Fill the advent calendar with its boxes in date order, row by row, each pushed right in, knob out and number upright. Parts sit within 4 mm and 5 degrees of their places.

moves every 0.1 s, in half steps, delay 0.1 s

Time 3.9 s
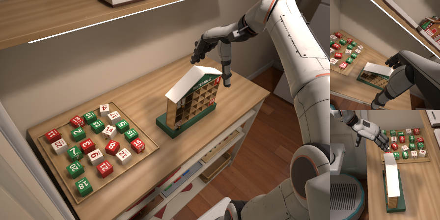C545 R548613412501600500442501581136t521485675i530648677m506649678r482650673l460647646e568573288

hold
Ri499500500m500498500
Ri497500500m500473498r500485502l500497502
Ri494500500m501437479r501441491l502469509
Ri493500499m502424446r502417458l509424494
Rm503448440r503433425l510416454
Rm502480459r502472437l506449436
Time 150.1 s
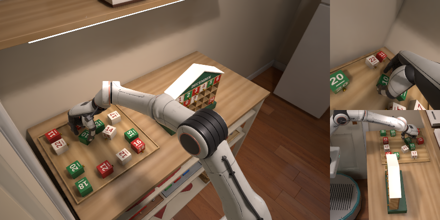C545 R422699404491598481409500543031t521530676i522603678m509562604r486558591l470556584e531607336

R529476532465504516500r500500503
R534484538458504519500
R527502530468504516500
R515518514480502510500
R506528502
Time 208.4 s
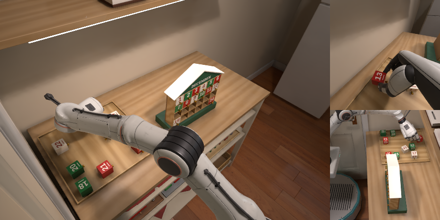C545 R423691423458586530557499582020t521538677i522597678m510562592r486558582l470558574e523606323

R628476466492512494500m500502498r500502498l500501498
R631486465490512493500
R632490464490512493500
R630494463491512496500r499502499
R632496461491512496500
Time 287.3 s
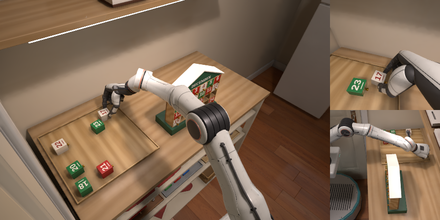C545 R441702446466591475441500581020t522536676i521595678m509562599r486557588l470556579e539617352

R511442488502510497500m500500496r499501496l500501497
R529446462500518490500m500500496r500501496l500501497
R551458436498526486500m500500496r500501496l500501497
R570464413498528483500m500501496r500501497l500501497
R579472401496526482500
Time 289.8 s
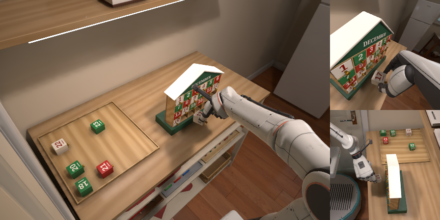C545 R561680425473594520563502578021t521537676i521596678m509564589r485560580l469559573e576582291

R561500588514522505500
R547500578512520507500
R525500556510514507500
R510498537508510506500
R501498518505506504500
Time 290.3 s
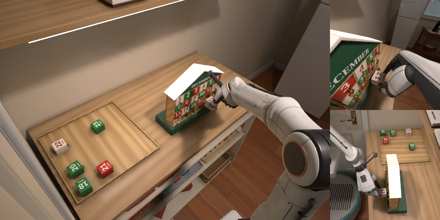C545 R573681445470590532574501568021t521537676i521596678m509564589r485560580l469559573e575583305

hold
hold
hold
R499498502500500497500t501526493r500501499
R496498505498498496500
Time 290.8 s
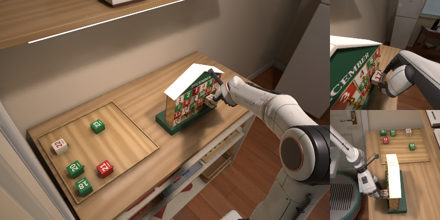C545 R573681447470589533575500566021t521537676i521596678m509564589r485560580l469559573e575583306

R494498508500498497500
R493498510
R491500508500504500500
R492500507500506500500
hold
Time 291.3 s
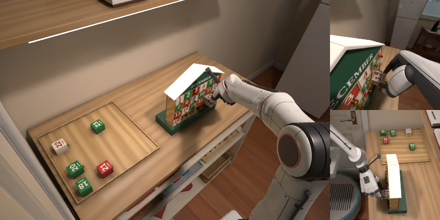C545 R572681449472590533576499565021t519537676i521596678m509564589r486561580l469559573e575583308

R495502504
hold
Rt506525493
Rt507527493i505473492
R490504507500502500500t507528492i505471491
R485506514500504500500
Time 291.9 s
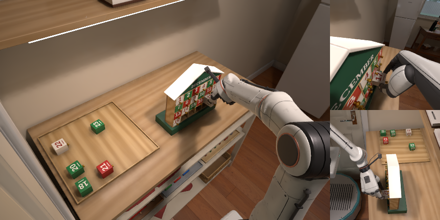C545 R572680450473590533576499565021t518537676i521596678m509564589r486561580l469559572e575583309

R481506518
R481504518
R485504514
hold
hold
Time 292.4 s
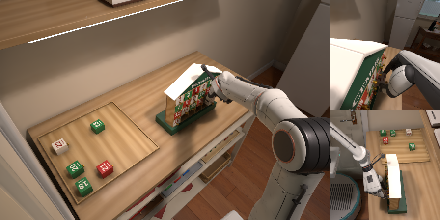C545 R569681453473590533577499563021t518537676i521596678m509564589r486561580l469559572e574584312

hold
R499502502t504514497i502485497
R501500498t500499500i500499500
R502500497i500501500
R506500495t500499500i500501500
R512500487496502505500t500499500i500502500
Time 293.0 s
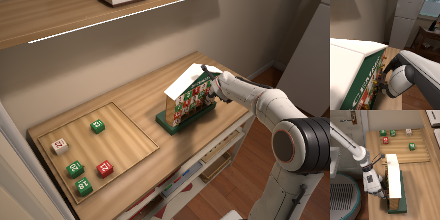C545 R569681452473590533577499564024t519535676i521598678m509564589r486561580l469559572e574584311

R520500480493506510500t500498500i500502500
R529498474488508513500t501491500i500509500m500499506r500500504l501498503
R534494471484512518500t502487500i500513499m500499508r500498505l501497505
R529484482478516526500t502484500i500516499m500500508r500497510l501497508
R518476496472518531500t501483500i500516500m500500508
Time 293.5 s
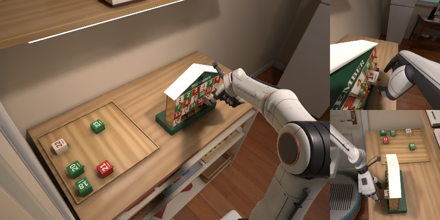C545 R576679446462589526582519554044t520521676i521612678m509563597r486558586l469556578e576583309

R515466506464522538500t501483500i500516500m500499507r500501505l500500504
R516460509460524543500t501483500i501516500m500499505r500500503l501500502
R517458510459526544500t501485500i501514500m500499503r500500503l501500503
R516460509459526544500i500509500
R517460508458526546500r500499501
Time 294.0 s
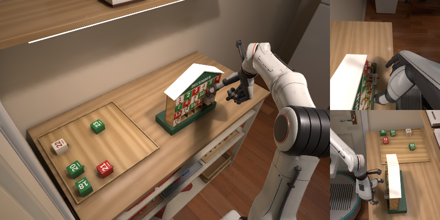C545 R579669447434575510575563520082t521496676i522637678m509561605r486558593l470556584e581589327

R515462506460524547500r500499501
R515464506461524546500
R516466505461526546500
R515468504463524542500
R510472503466522539500
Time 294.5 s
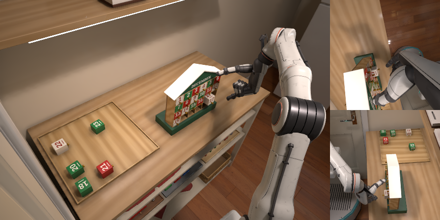C545 R582657449411545509543588478083t521495676i521638678m509561605r486557594l470556584e593602346

R502482504474516531500
R491492508482510524500
R474508518490504513500
R461520526496502505500
R460522523499500502500
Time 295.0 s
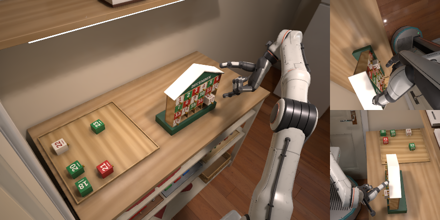C545 R577656454406531512525589462083t521495676i521638678m509561605r486557594l470556584e596611355

R471516516
R484508508
hold
hold
hold
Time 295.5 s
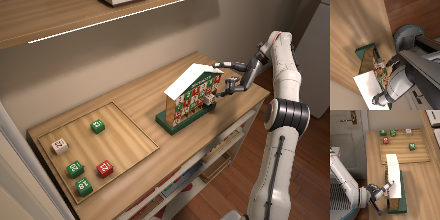C545 R573659456406531512524589462083t521495676i521638678m509561605r486557594l470556584e595613357

hold
hold
hold
R498498496
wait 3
R497514500500502500500
R498532503503504500500
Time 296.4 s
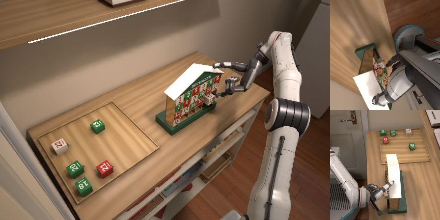C545 R573659456406531512524589462083t521495676i521638678m509561605r486557594l470556584e595613357

R496538502502504501500
R497530498502502504500
R494522498512502507500t502507502
R489514502521502508500t503511503
R486508505522502511500t503515503
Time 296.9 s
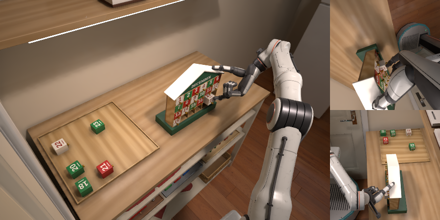C545 R572665457404524516518593468094t520485674i520639678m509561605r486557594l470556584e595609353

R484504508520502513500t502517504
R483508510519502514500t501518503i504496501
R484510508518502513500t500518503i505495502
R485510506514502511500t499518502i506494502
R486508505511502508500t498519502
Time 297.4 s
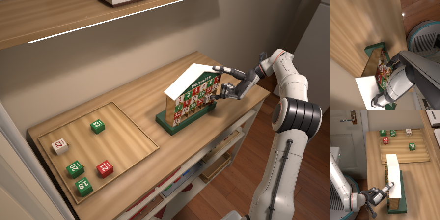C545 R570665459403511520508598483090t523490676i518641677m509561605r486557594l470556584e596606350

R489508504i506493502
Rt497520503i506493503
R497502500494500495500i506492503
R504494495484500491500t497521503i506492503
R514472491487498490500t498521502i503493501
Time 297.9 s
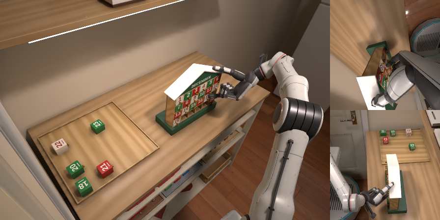C545 R570664460403511521507598480085t521492676i524636679m509561605r486557594l470556584e596607351

R524454488494498495500t500514502i499500500
R520464490t500501500i497504498
R508484493500498500500t501490499i497505498
Rt501490499i498503499
Ri499502500
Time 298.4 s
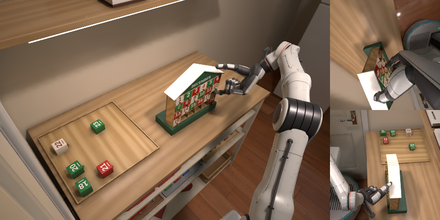C545 R574658458403516520510596475078t521500677i522637678m509561605r486557594l470556584e597607351

R501496496t500501499i499496500
R512490487t500508500i499490500
R524484478503498500500t500511500i500489500
R526486465513490500500t500512500i500489500
R514494451522478501500t500510500i500489500
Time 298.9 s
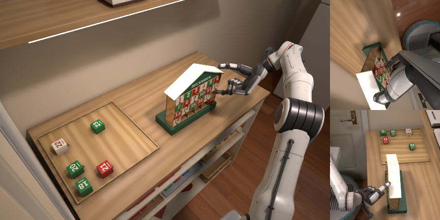C545 R578656455403515519511597477066t521506677i521626678m509561605r486557594l470556584e598605348

R486502429532462504500t500510500i500489500
R457508408539448504500t500510500i500489500
R435510396538444506500t500509500i500488500
R425510396535444506500t500509500i500490500
R419510395534444508500t500509500
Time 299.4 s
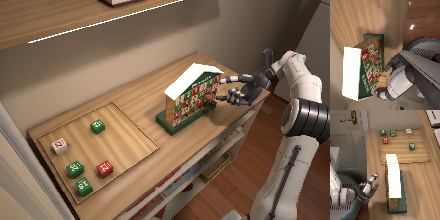C545 R569658431402510483508599513041t521522677i521608678m509561605r486557594l470556584e593596337

R416510395531444508500t500502499i500496499r500500499
R417510398528446509500t500510498i501486497m500500497r500501497l500500498
R415510399528448509500t500502500i500499500m500501500r500501500l500500501
R413510400529448512500t501509499i501493499m500500499r500500499l500500499
R408510399528446513500t500498501i499507501m500500502r500500502l500500501
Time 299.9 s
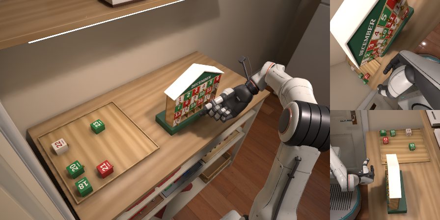C545 R547661402420513441485590540027t521531676i522599677m509562604r486558593l470556584e583589326

R407510403525446514500i499505501
R401510401526444515500r500500501l501500501
R397510408527444518500
R392508414528442519500
R382508424529440522500
